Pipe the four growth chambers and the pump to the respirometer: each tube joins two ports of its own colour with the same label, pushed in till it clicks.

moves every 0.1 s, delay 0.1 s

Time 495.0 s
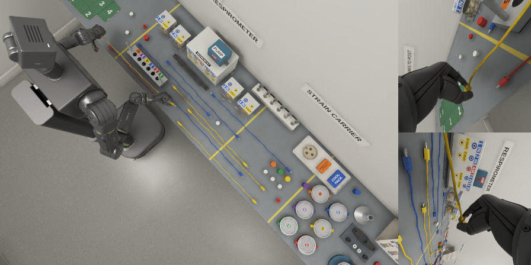C582 R460817337574547451560488579002t513529605i513552606m506538553r491536547l482535543e387795269 L348829447467590528430497428004t513473604i514451606m505462553r492464547l482465543e277782389

Rr500499502l501499502 Ll501500502
Rm500499502
hold
L501500500
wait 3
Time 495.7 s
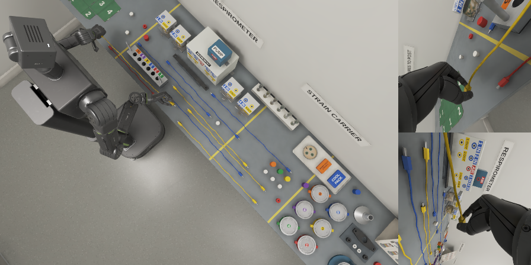C582 R460817336574546451560488579002t513529605i513552605m506537556r492535550l482534545e387795269 L348829447467590528430497428004t513473604i513450605m505463555r492465549l482465545e277782389

R500490499499499499500 L501493501499500499500
R500480498498498498500 L503485503497500496500
R499473496496496496500 L505472508493501491500
R498472495494494495500 L509460512489501486500
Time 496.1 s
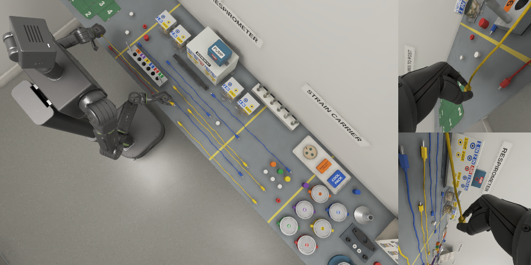C582 R460814336575545451559488580002t513529605i513552605m506537556r492535550l482534545e387795269 L348827448469591527430497428004t513473604i513450605m505463555r492465549l482465545e277782389

R498476495493493494500 L512452516486502482500e489480531
R498480496492492493500 L516448517485502480500e492480533
R499485499492491493500 L519447518485502480500i501507498m500500501
R501488502492491494500 L522446519485501479500t500492498i501508498
